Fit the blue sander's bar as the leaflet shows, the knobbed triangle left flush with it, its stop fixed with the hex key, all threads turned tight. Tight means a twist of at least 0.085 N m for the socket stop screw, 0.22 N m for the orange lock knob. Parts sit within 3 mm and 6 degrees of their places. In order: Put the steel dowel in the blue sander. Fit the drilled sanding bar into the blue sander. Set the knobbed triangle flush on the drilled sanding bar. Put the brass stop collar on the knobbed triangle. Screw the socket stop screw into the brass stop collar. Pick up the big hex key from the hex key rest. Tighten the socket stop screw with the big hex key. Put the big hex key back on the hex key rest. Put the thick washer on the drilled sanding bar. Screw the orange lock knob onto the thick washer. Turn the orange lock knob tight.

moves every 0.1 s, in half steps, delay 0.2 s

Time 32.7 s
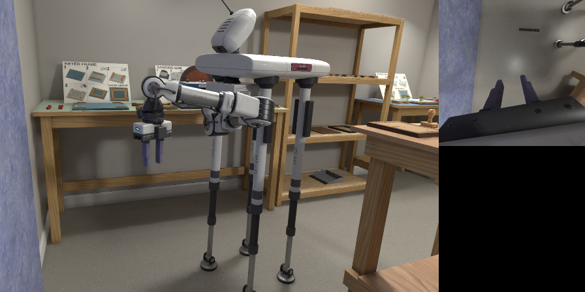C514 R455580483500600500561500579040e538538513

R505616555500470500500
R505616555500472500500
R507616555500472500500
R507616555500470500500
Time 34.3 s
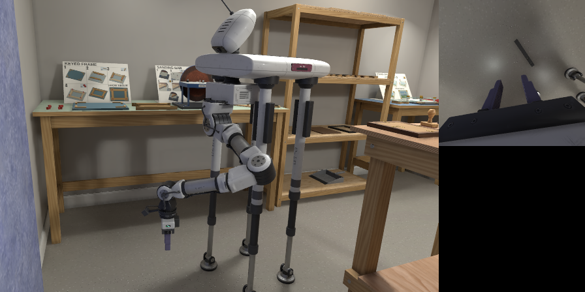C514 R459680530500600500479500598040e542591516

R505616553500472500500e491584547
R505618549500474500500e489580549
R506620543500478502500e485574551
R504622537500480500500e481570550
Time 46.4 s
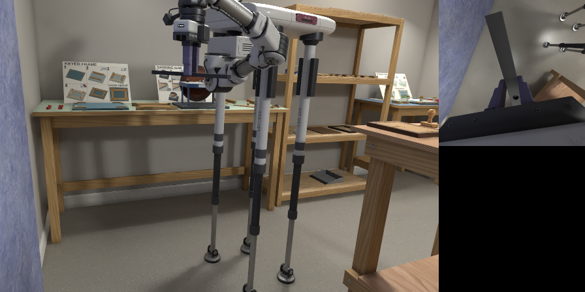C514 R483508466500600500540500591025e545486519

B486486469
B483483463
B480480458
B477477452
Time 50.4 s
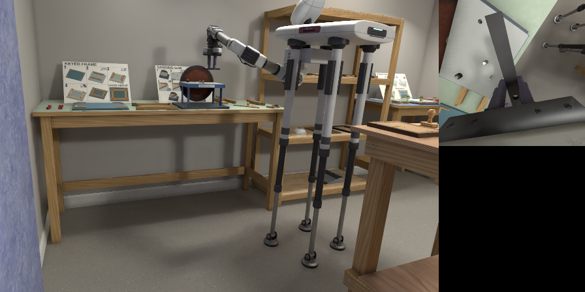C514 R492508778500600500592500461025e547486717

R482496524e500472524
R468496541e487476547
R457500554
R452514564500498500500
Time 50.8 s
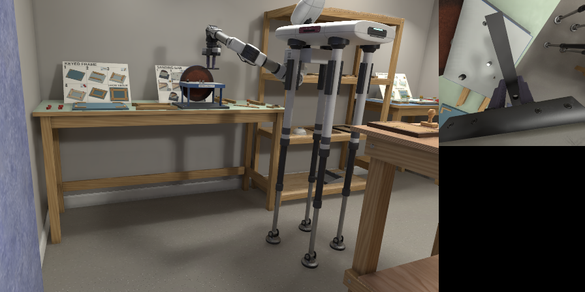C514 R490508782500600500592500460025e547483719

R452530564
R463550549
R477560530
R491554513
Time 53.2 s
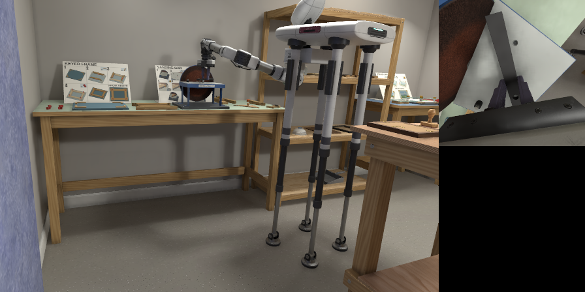C514 R482527802499600500592501461025e537490735

hold
R498522500
hold
hold
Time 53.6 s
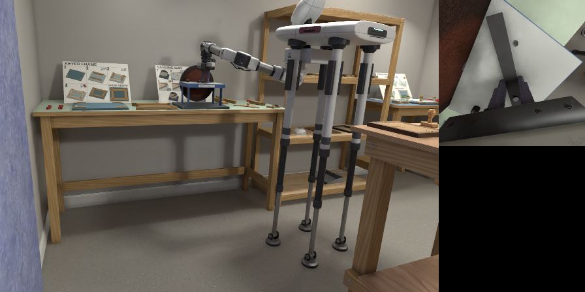C514 R482531802500600501592500461025e537493734

hold
R500502500498500500511
hold
hold
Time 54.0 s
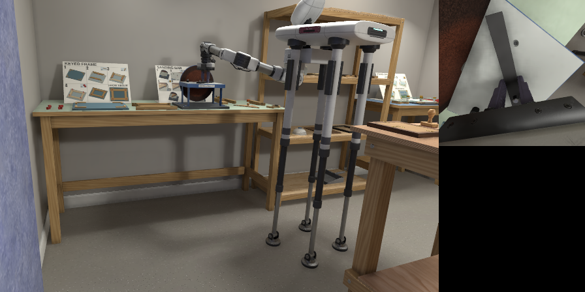C514 R482531802500600501592500461025e537493734

hold
R500500500
hold
hold
hold
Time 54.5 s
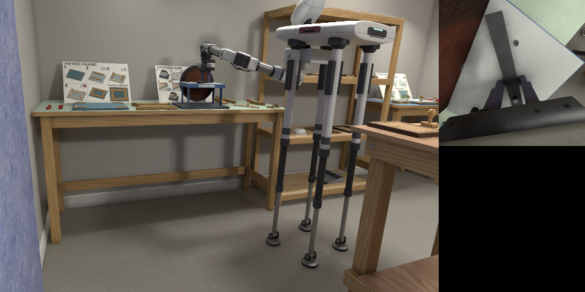C514 R482532802500600500592500461036e537493734

R500484500
R502466500
R514446505500504500500
R529438513500510500500
R560446526500516500500
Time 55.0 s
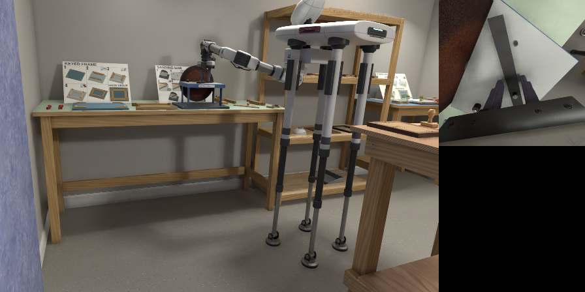C514 R482528802500600500592500461036e537491735

R587464539500522500500
R606486547500530500500
R618504552500534500500
R622520552500538500500
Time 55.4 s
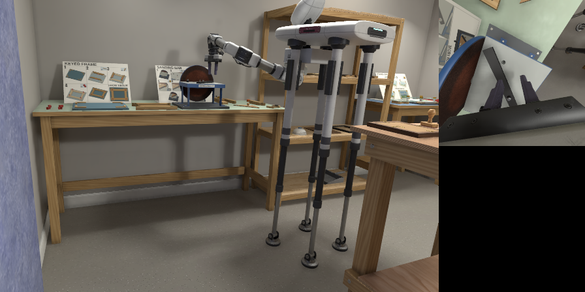C514 R496517809500600500586500449036e539485735

R620530552500540498500
R618540552500540498500
R616548552500540498500
R612554549500540498500
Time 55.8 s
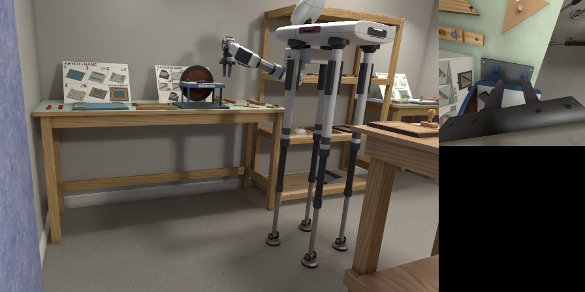C514 R521522820499600500569500427036e539486734

R610562549500540498500
R604572544500536498500
R594582541500532500500
R571586531500526500500
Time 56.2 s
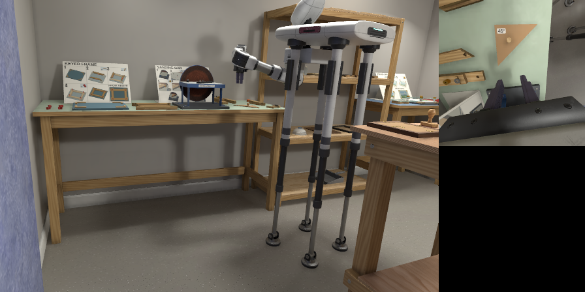C514 R545534831500600500545500411036e536490742

R550586521500518498500
R527568511502510498500
R510546505
R502524502500502500500
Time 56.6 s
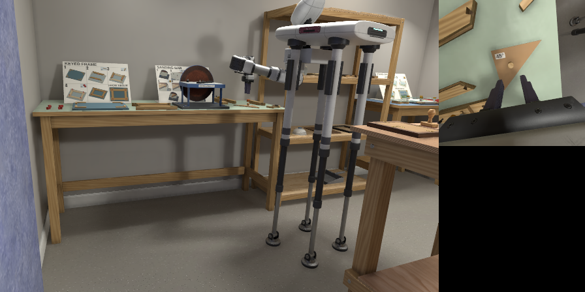C514 R559552837500600499529499404036e532498751

hold
R500500500
hold
hold
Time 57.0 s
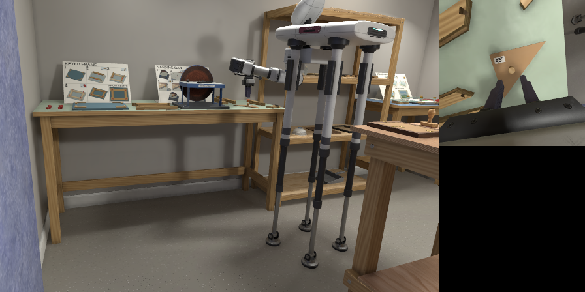C514 R559556837500600500528500404036e532501752

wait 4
R504516500
R510532501
R512546501
R510552501
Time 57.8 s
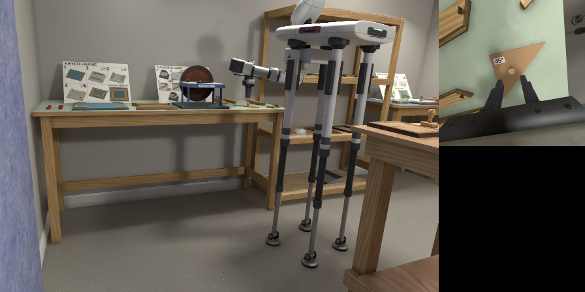C514 R560558837500600500528500404036e532501752

R504548500
R502536500
R500520500
hold
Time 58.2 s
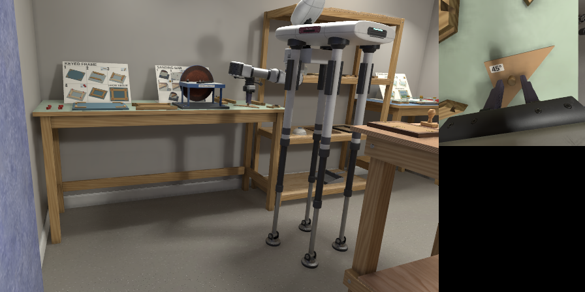C514 R561568837500600500528500404036e531506753

hold
hold
hold
R500500500500500500464
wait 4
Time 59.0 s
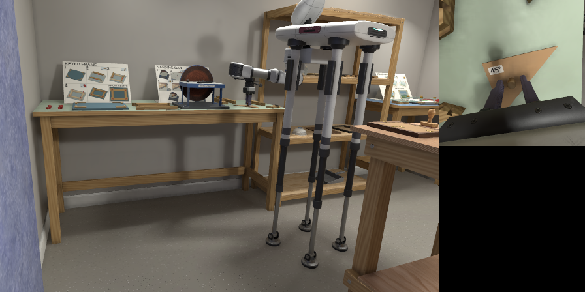C514 R561570837500600500528500404036e531507753

hold
hold
hold
R500484500
R500464500
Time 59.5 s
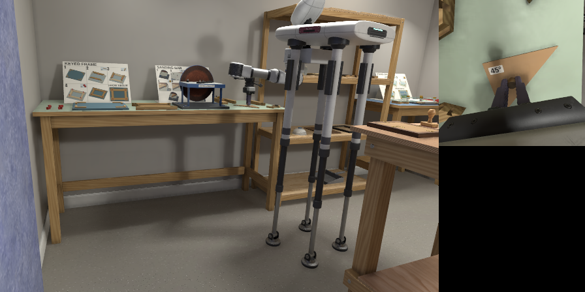C514 R561570837500600500528500404016e531507753

R498446498500496500500
R496432496500490500500
R485412488500480500500
R472394479500470500500
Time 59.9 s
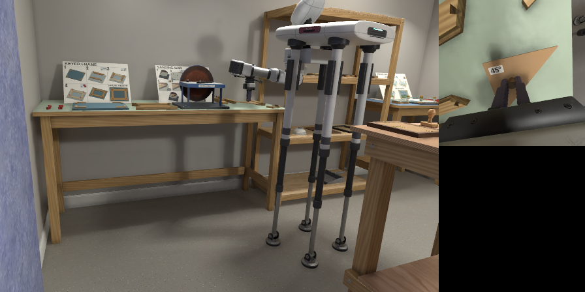C514 R561561837500600500530500405016e531504753

R455390467500462498500
R438398458500454498500
R420410452500448500500
R411418449498444500500
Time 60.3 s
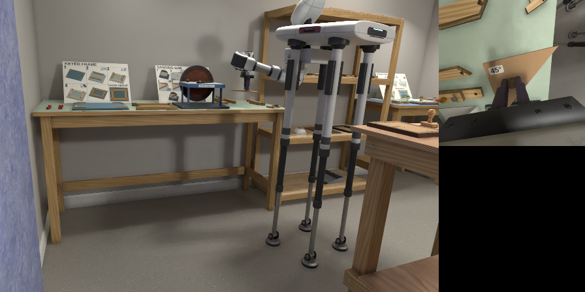C514 R554540832500600500551500414016e534493746

R402428450498442500500
R396436452500440500500
R390444453500438502500
R386450457498438502500
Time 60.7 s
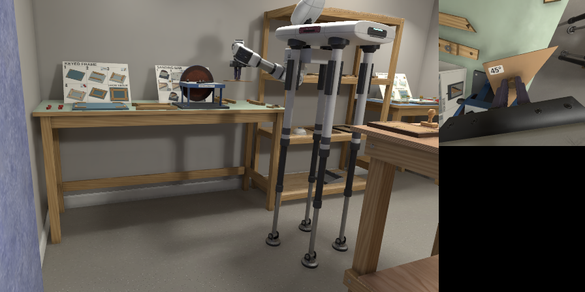C514 R535523821501600500582500443016e540485734

R381456462498438502500
R377462466500440502500
R374470472500442502500
R374480476500446502500
